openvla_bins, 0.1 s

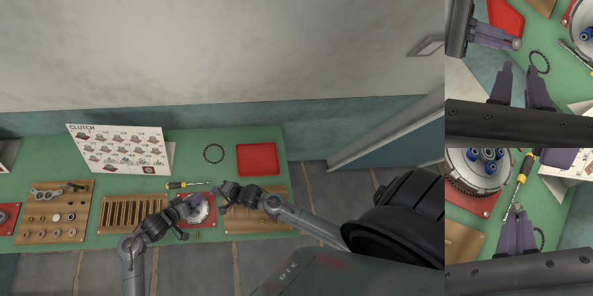R -30 181 861, -65 3 76, -52 -75 -42, 4. L -100 197 807, 57 -30 76, -72 25 64, 22. Base. Head -39 69. Camera 1802, 0 -36 -93

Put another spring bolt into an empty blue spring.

124 127 127 104 124 136 0 128 128 128 128 128 128 59 128 128 128 128 128
